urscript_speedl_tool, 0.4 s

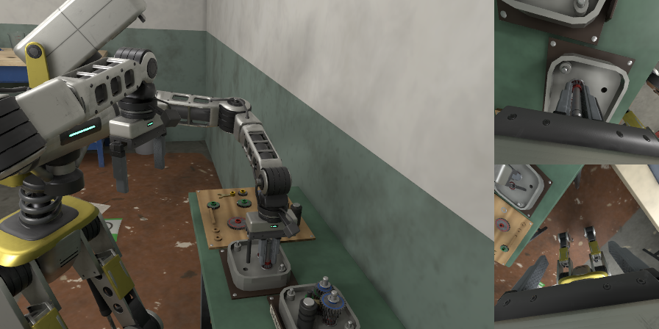R -189 333 690, 0 100 0, -37 0 -93, 110. L 81 579 763, 0 100 0, -97 0 -23, 17. Base. Camera 621, 2 40 92, 100 -5 0

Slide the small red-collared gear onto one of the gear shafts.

speedl(in_tool([0.000, 0.000, 0.000, 0.00, 0.00, 0.00]), a=5) # right
rq_move(0) # right
speedl(in_tool([0.000, 0.000, 0.001, 0.00, 0.00, 0.00]), a=5) # left
rq_move(190) # left
set_base([0.000, 0.000, 0.000])
